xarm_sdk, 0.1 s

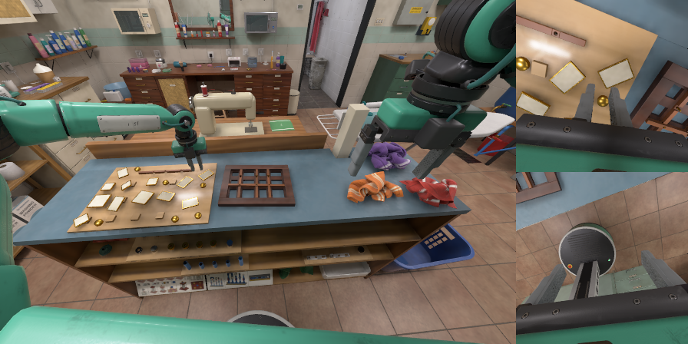R 385 -218 315, 0 0 -100, 0 -100 0, 110. L 630 280 72, 0 -1 -100, 29 -96 1, 21. Base. Camera 137 5 530, 72 5 -69, 6 -100 0
right.set_servo_cartesian([384.8, -218.1, 314.7, -180.0, 0.1, 0.0])
right.set_gripper_position(850)
left.set_servo_cartesian([630.0, 280.5, 72.0, 179.6, 0.2, 17.0])
left.set_gripper_position(164)
base.move(0.0, 0.0, 0.0)

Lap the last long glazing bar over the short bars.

right.set_servo_cartesian([384.8, -218.1, 314.8, -180.0, 0.1, 0.0])
left.set_servo_cartesian([636.2, 331.8, 70.3, 179.9, 0.1, 37.3])
base.move(0.0, 0.1, 0.0)
